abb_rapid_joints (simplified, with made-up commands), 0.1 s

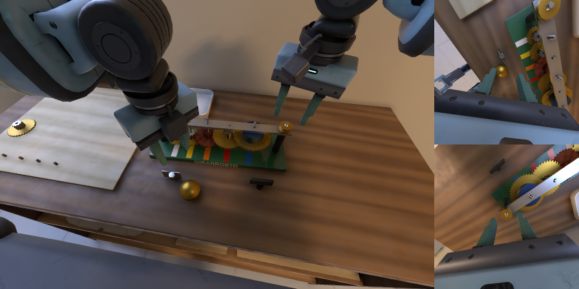R joints 146 26 -99 96 110 -88 88, 513 -95 946, 0 0 -100, 34 94 0, 44. L joints 132 38 -83 124 102 -95 -40, 405 129 913, 0 -1 -100, 80 -60 1, 44. Torso joints 302. Base. Head 9 52. Camera 220 12 1195, 60 10 -79, 16 -99 0
T_ROB_R: MoveAbsJ [146.1,25.8,-99.3,96.0,109.8,-88.5,88.1], v10, fine, tool0;
T_ROB_R: g_MoveTo 43.6;
T_ROB_L: MoveAbsJ [132.5,38.1,-83.4,123.6,102.4,-95.5,-40.5], v10, fine, tool0;
T_ROB_L: g_MoveTo 44.2;
Set_torso [302.0];
Set_base [0.0,0.0,0.0];
Set_head [9.4,52.4];

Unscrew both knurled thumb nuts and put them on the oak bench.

T_ROB_R: MoveAbsJ [146.1,25.8,-99.4,96.0,109.8,-88.4,88.1], v20, fine, tool0;
T_ROB_L: MoveAbsJ [133.5,40.5,-81.8,118.5,103.6,-98.5,-56.2], v300, fine, tool0;
Set_torso [303.1];
Set_base [0.0,0.2,0.0];
Set_head [9.2,52.4];
